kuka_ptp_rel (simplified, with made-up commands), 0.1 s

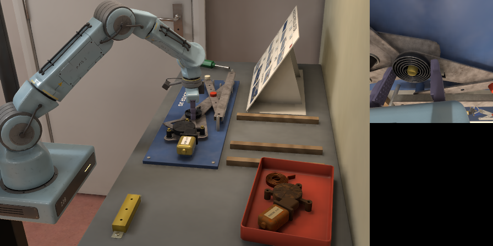R joints -41 47 8 83 -23 59 22, 478 428 38, 0 1 -100, -22 98 1, 61. Torso joints 571. Base. Camera 768 -1007 727, -19 87 -46, 98 20 -4

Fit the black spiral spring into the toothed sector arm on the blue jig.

PTP_REL {A1 0.19, A2 0.20, A3 0.16, A4 0.03, A5 0.23, A6 -0.30, A7 -0.03}
GRIP(71.6)
